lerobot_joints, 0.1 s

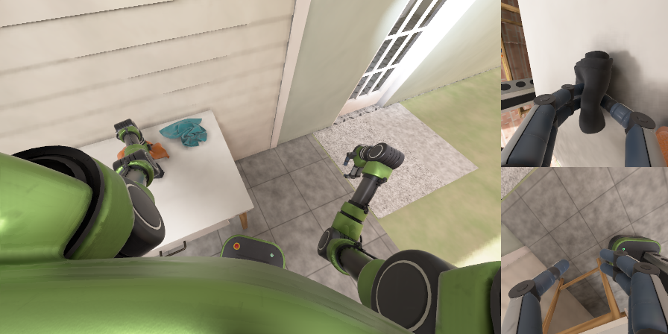R joints 19 12 107 17 -82 156, 561 -348 947, 0 0 -100, -99 -15 0, 45, tips 0 -32 145, 12 31 147, -12 31 147. L joints 50 44 35 -1 -82 158, 390 643 841, -61 -32 -72, 64 33 -69, 12, tips 0 24 145, 12 -6 147, -12 -4 147. Torso joints 658. Base. Camera 97 16 1645, 47 11 -88, 22 -97 0
{"right_j1.pos": 18.6, "right_j2.pos": 11.5, "right_j3.pos": 107.1, "right_j4.pos": 17.1, "right_j5.pos": -82.1, "right_j6.pos": 156.1, "right_grip.pos": 36, "right_thumb_x.pos": 0.0, "right_thumb_y.pos": -31.6, "right_thumb_z.pos": 145.4, "right_index_x.pos": 11.5, "right_index_y.pos": 30.6, "right_index_z.pos": 147.0, "right_middle_x.pos": -11.5, "right_middle_y.pos": 30.5, "right_middle_z.pos": 146.8, "left_j1.pos": 49.6, "left_j2.pos": 44.0, "left_j3.pos": 34.7, "left_j4.pos": -1.4, "left_j5.pos": -82.0, "left_j6.pos": 157.9, "left_grip.pos": 10, "left_thumb_x.pos": 0.0, "left_thumb_y.pos": 24.5, "left_thumb_z.pos": 144.8, "left_index_x.pos": 11.5, "left_index_y.pos": -5.5, "left_index_z.pos": 146.8, "left_middle_x.pos": -11.5, "left_middle_y.pos": -4.4, "left_middle_z.pos": 146.9, "t1.pos": 657.8, "forward.pos": 0.0, "left.pos": 0.0, "turn_left.pos": 0.0}

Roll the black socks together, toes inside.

{"right_j1.pos": 18.6, "right_j2.pos": 11.5, "right_j3.pos": 107.1, "right_j4.pos": 17.1, "right_j5.pos": -82.1, "right_j6.pos": 156.1, "right_grip.pos": 36, "right_thumb_x.pos": 0.0, "right_thumb_y.pos": -32.0, "right_thumb_z.pos": 145.9, "right_index_x.pos": 11.5, "right_index_y.pos": 30.3, "right_index_z.pos": 147.1, "right_middle_x.pos": -11.5, "right_middle_y.pos": 30.5, "right_middle_z.pos": 147.0, "left_j1.pos": 49.7, "left_j2.pos": 43.1, "left_j3.pos": 36.7, "left_j4.pos": -0.8, "left_j5.pos": -82.4, "left_j6.pos": 157.6, "left_grip.pos": 0, "left_thumb_x.pos": 0.0, "left_thumb_y.pos": 16.2, "left_thumb_z.pos": 142.8, "left_index_x.pos": 11.5, "left_index_y.pos": 2.1, "left_index_z.pos": 143.1, "left_middle_x.pos": -11.5, "left_middle_y.pos": 3.2, "left_middle_z.pos": 143.5, "t1.pos": 657.7, "forward.pos": 0.0, "left.pos": -0.1, "turn_left.pos": 0.0}
